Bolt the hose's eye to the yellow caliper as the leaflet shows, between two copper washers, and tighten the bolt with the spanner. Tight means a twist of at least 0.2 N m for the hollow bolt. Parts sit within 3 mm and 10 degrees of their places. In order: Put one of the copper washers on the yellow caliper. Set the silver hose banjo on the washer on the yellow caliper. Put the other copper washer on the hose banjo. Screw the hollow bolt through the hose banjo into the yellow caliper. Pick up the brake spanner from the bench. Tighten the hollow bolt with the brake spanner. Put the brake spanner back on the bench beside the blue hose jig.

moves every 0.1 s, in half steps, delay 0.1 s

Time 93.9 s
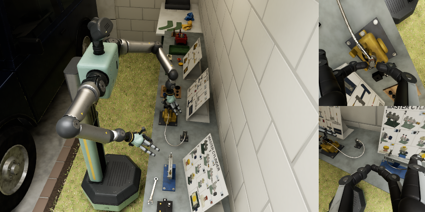C541 R496786497575558532539499408000t500490644i523593637m500505646r477591638e408690433 L529819613500600500421500561018t500518629i523398629m500483631r477400631e501719674

L500498502500412500500
L498500502498456500500
hold
hold
L498498502500500500500t500499500m500502500r500498498
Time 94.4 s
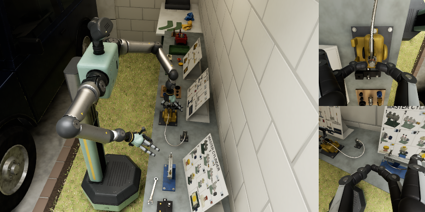C541 R496786498575558532539499408000t500490644i523593637m500505646r477591638e408690433 L529819614500600500401500515018t500518629i523398629m500483631r477400631e501719675

Lt500495500m500505500
Lm500505500
Lt500496500m500505500
Lt500496500m500505500
Lt500501500m500505500
Lt500500499m500503498
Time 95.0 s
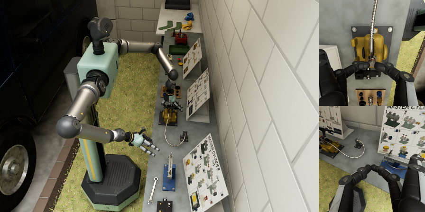C541 R496786497575558532539499408000t500490644i523593637m500505646r477591638e408690433 L529819614500600500401500515008t500514629i523398629m500488631r477400632e501719675

Lt500498497i500505504m500505496r500500499
Li500506505r500503502
Lt500495498i500506505m500507497r500504503
L496498502500506500500i500506505m500507497r500504503
L496498501500540500500i500507505r500503502
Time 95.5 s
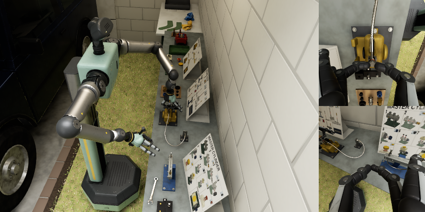C541 R497786497575558532539499408000t500490644i523593637m500505646r477591638e408690433 L529819614500600500401500515008t500515629i523403634m500489631r477407637e501719674

L496500501502582498500i500507505e507482493
L496500501500602498500i500507504r500501500
L494500501500606500500i500507504
Rm500496499 L494500503500608500500i500507504
L494500503502608500500i500507504e509474491
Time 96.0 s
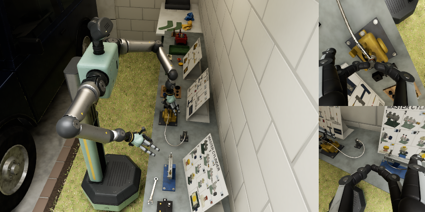C541 R496786498575558532539499408000t500490644i523593637m500505646r477591638e408690433 L529819614500600500435500576008t500514629i523413641m500489631r477415642e502715674

L494500503502610500500
Rm500496498 L494500503502608500500
L494500503500608500500
L495500505500608500500e505476493
L495500505500606500500
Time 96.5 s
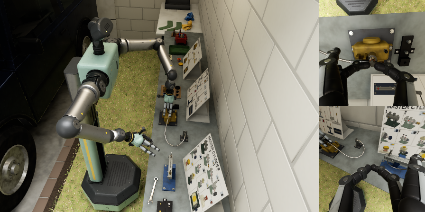C541 R497786497575558532539499408000t500490644i523593637m500504646r477591638e407690433 L529819614500600501529499596008t500514629i523420644m500489631r477416643e504709672

L495500505502608500500
L497500504502608500500e508474483
L497500504500606500500
L497500504500608500500e505484489
L499500504500608500500e503496494
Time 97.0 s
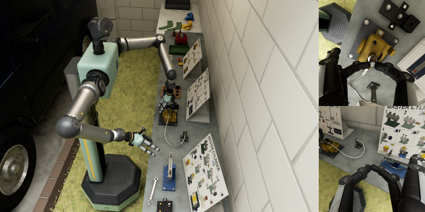C541 R497786497575558532539500408000t500490644i523593637m500504646r477591638e408690433 L529819614500600500596500527008t500515630i523420645m500489631r477416643e505702669

L499500504502608500500e501504496
Re498504500 L499500504502608500500e500504498
L498500502500608500500e502504498
Re500504500 L500500502500606500500e500502498
L498500502500606500500e501502496
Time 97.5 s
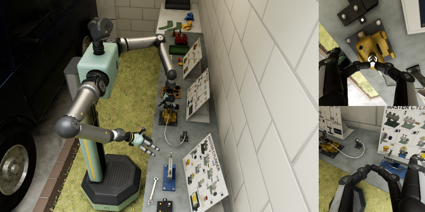C541 R497786497575558532539499408000t500490644i523593637m500504646r477591638e407690433 L529819615500600501574501433008t500515630i523420645m500490631r477416643e505702669

L498500502500608498500e502502498
L498500500500608498500e502504498
L498500500500606500500e503506496
L498500500502608500500
L498500500500602500500
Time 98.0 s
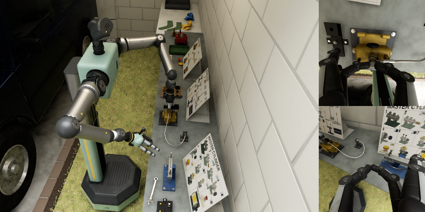C541 R496786497575558532539500408000t500490644i523593637m500504646r477591638e407690433 L530819614500600500483500402008t500515630i523420645m500489631r477416643e506702669

L496500501500568500500
Rm500497498
L496500502500504500500
hold
hold
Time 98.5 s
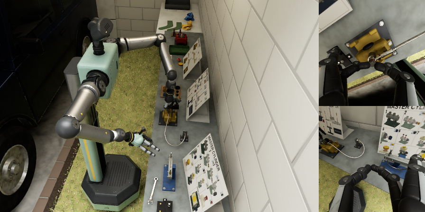C541 R497786497575558532539499408000t500490644i523593637m500505646r477591638e407690433 L530819614500600501437500422008t500514630i523420645m500489631r477416643e506699666

Lt500496497m500506497r500495497
Lt500499499m500502499r500498499
Lt500501500m500499500r500501500
Lr500502501
Lt500502500m500499500
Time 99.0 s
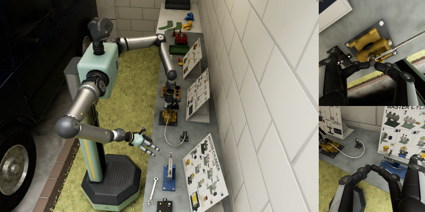C541 R496786497575558532539499408000t500490644i523593637m500505646r477591638e407690433 L530819614500600501437500422008t500515629i523420645m500488631r477416643e506699666

Lt500502500m500499500
Lt500503500i500496498m500496500r500496498
Lt500504500m500495500
Lt500502500i500488493r500491494
Li500487492r500492494
Li500486490
